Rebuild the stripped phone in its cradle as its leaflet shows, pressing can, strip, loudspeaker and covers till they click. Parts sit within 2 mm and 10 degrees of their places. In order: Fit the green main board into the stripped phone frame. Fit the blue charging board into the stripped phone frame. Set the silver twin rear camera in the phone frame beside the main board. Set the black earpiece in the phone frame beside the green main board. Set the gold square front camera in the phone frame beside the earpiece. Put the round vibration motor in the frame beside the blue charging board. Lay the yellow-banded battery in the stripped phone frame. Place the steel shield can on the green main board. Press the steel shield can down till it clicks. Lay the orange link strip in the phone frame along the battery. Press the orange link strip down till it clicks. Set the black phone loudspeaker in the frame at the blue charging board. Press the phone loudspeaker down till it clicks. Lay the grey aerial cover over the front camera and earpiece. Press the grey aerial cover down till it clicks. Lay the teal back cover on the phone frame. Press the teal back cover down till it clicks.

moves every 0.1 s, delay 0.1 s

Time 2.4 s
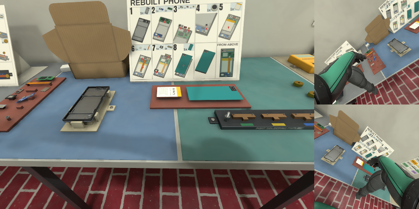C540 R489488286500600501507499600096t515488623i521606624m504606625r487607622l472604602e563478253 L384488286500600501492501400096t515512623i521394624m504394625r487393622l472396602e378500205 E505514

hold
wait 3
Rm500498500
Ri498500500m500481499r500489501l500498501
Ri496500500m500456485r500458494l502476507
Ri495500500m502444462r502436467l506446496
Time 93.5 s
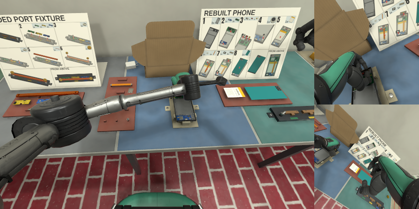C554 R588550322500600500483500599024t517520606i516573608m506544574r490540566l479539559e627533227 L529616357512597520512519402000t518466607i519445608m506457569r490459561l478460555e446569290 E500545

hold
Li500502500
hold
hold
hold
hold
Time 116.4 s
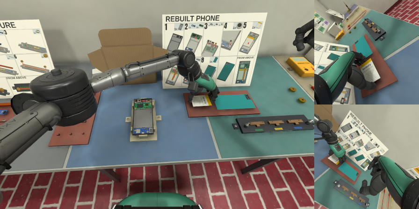C554 R588551322500600500483500599024t517520606i516573608m506544574r490540566l479539559e627533227 L544615343500600500400500495075t516498624i521408625m504408625r487409622l474415610e453555296 E500545

hold
L500499500500501500500
hold
hold
L498488499500495500500
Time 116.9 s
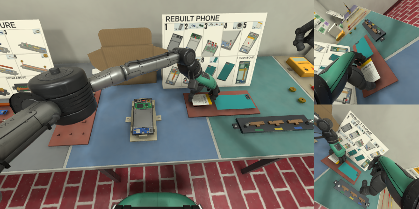C554 R588551322500600500483500599024t517520606i516573608m506544574r490540566l479539559e627533227 L544614343500600500400500496075t516498624i521408625m504408625r487409622l474415610e453554296 E500545

L496477498500489501500
L493476496501481501500e475479507
L489482494500473500500e471477507
L486487492500469500500e473480504
L484492492500467500500e479485502
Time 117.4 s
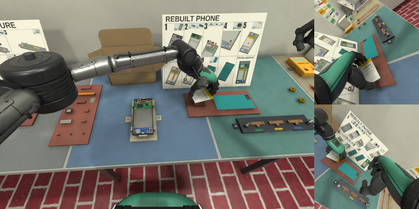C554 R588551322500600500483500599024t517520606i516573608m506544574r490540566l479539559e627533227 L541605341499600501405500469075t516498624i521408625m504408625r487409622l474415610e443547299 E500545

L484493492500467500500
L484494491499467500500
L484494492500467501500t499491501m500502500
L484494493500467501500
L484493492500467501500e505496501
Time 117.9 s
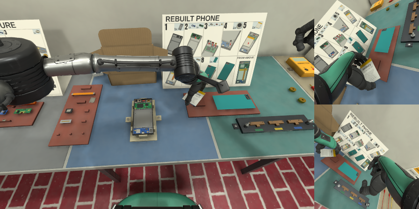C554 R588551322500600500483500599024t517520606i516573608m506544574r490540566l479539559e627533227 L533601337499600501441500420075t515498624i521408625m504408625r487409622l474415610e435542299 E500545

L485493492500468501500e508496501
L487493494499472501500e510498501
L489494495499477501500e510499501
L491496496499482501500
L494497497499487501500
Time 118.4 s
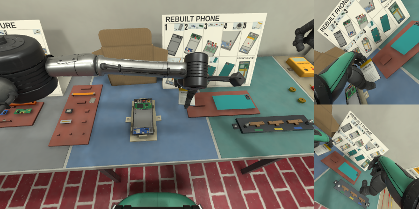C554 R588551322500600500483500599024t517520606i516573608m506544574r490540566l479539559e627533227 L525597334499600501491501400075t515498625i521408625m504408625r487409622l474415610e438541299 E500545

hold
L500499499500498501500
L500500499
hold
hold
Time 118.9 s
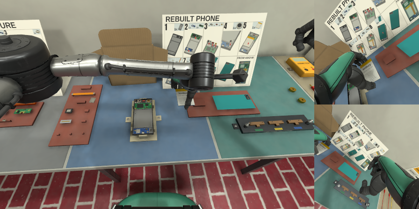C554 R588551322500600500483500599024t517520606i516573608m506544574r490540566l479539559e627533227 L523597333498600500503500400075t515498625i521408625m504408625r487409622l474415610e440541300 E500545

B498506500
B495517500
B492529500
B489538501
B487545501
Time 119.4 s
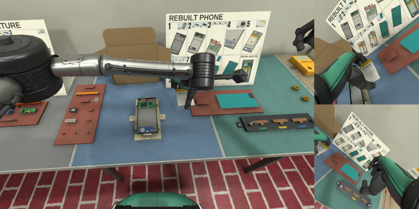C554 R588551322499600500483500599024t517520606i516573608m506544574r490540566l479539559e625533227 L523597332497600500503500400075t515498625i521408625m504408625r487409622l474415610e438541299 E500545

B486547500
L500499500 B486546500
B487543501
B490536501
B493526500
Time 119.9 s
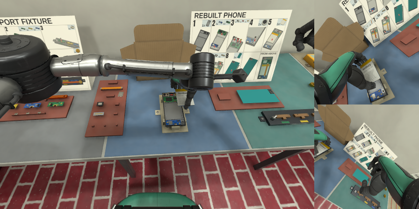C554 R588551322500600500483500599024t517520606i516573608m506544574r490540566l479539559e626533227 L523597333498600500503500400075t515498625i521408625m504408625r487409622l474415610e438541299 E500545

B496515500
hold
hold
hold
hold
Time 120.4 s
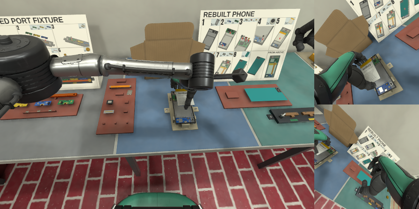C554 R588551322500600500483500599024t517520606i516573608m506544574r490540566l479539559e626533227 L523597333498600500503500400075t515498625i521408625m504408625r487409622l474414610e439541299 E500545

hold
hold
hold
hold
L501508500
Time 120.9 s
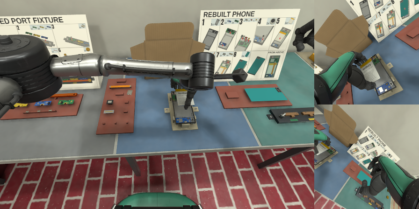C554 R588551322500600500483500599024t517520606i516573608m506544574r490540566l479539559e627533227 L523597333498600500503500400075t515498625i521408625m504408625r487409622l473414610e440541299 E500545

L501518499
L502523499
L501523499500501500500
L501519499
L500514499
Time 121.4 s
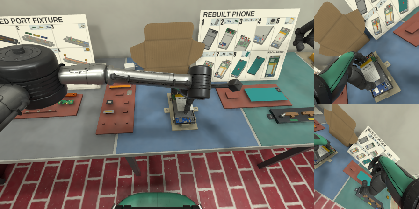C554 R588551322500600500483500599024t517520606i516573608m506544574r490540566l479539559e627533227 L524606332498600500502500400075t515498625i521408625m504408625r487409622l473414610e441546299 E500545

L500507499t501491500i499505501r501502500
L500502500
hold
hold
hold
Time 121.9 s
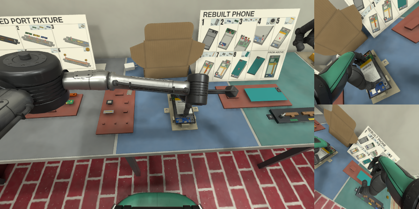C554 R588551322500600500483500599024t517520606i516573608m506544574r490540566l479539559e627533227 L524610332498600500502500400075t516498625i521408626m504408625r488409622l473414610e441548298 E500545

L500501500
L499503499501500500500
L499503499
L499503500
L500503500t499492500i500506500r500502500l499498499
L500503500e502498501
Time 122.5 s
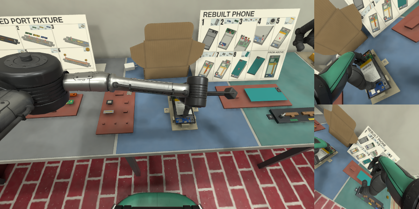C554 R588551322500600500483500599024t517520606i516573608m506544574r490540566l479539559e627533227 L524611332498600501502501400075t516498624i521408626m504408625r488409622l473414610e441548298 E500545

L500503500
L500503500
L500503499
L499499500
L499499500
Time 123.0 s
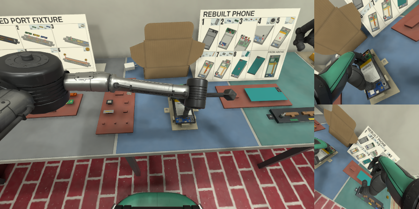C554 R588550322500600500483500599024t517520606i516573608m506544574r490540566l479539559e627533227 L524612332498600501502502400075t515498624i521408625m504408625r488409621l473415610e441548298 E500545

hold
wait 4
L500499500
hold
Lt500493501i501503501r500501500
Lt500498500i500501500m500501500l500499500
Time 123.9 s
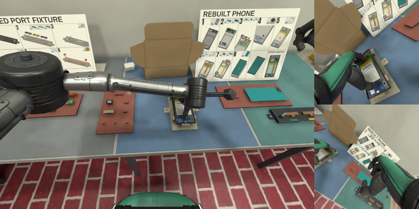C554 R588550322500600500483500599024t517520606i516573608m506544574r490540566l479539559e627533227 L524612332498600501502501400075t515498624i521409625m504408625r488409621l473415610e441548298 E500545

Lt500501500i500499500m500499500r500499500
Lt500501500m500498500r500498500l500498500
Lt500502500i500498500m500497500r500497500l500498499
Lt500502500i500497500m500497500r500497500l500497499
Lt500505500i500494500m500494500r500494500l499491497
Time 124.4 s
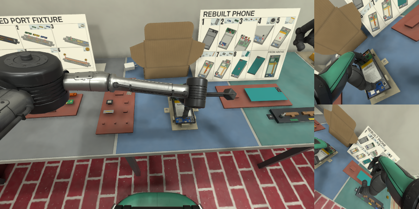C554 R588550322500600500483500599024t517520606i516573608m506544574r490540566l479539559e627533227 L524612332498600501502501400081t515501624i521406625m504406625r488407622l474416610e441548298 E500545

Lt500506500i500493500m500494500r500492500l499490497
Lr500494500l500492497
Lm500495500l499492497
L500499499l499493497
L500496499t500502500i500501500l499493497
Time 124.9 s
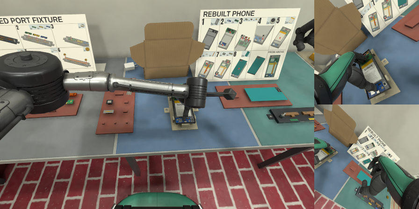C554 R588550322500600500483500599024t517520606i516573608m506544574r490540566l479539559e627533227 L524612332498600501502501400091t515505624i521399625m504400626r488399622l473405607e441548298 E500545

L499491499
L495488499m500501500
L491488500
L493492501t500499500
hold
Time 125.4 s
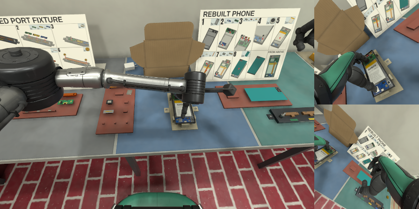C554 R588550322500600500483500599024t517520606i516573608m506544574r490540566l479539559e627533227 L521607332498600501502501400093t515507625i521400625m504400626r488399622l472400605e438546299 E500545

hold
hold
hold
Lt500501500i499499500m500506499r500501500
Lt500502499i497497499m500528493r500519499l500508503
Lt500504499i496495499m501550472r501548484l503535503
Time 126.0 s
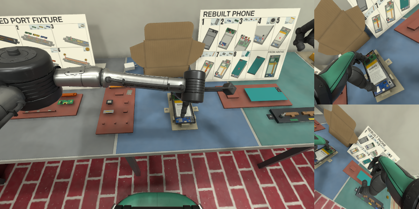C554 R588550322500600500483500599024t517520606i516573608m506544574r490540566l479539559e627533227 L521607332498600501502501400092t515507624i521400625m504401625r488399622l472400605e438546299 E500545

Lt500505499i495496499m502547457r502556459l507558483
Li497497499m502527461r502538447l506550457
Ll504525454
Lm500503492
Lm500500495l500500493
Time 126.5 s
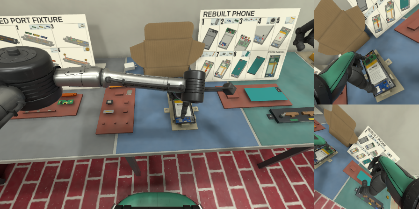C554 R588550322500600500483500599024t517520606i516573608m506544574r490540566l479539559e627533227 L521607332498600501502501400072t515512623i515395624m506456580r490459570l479462570e438546299 E500545

Lm500500496l500500498
Ll500500498
hold
Lt500495501i500501500
L498492500500502500500t500489501i500506501
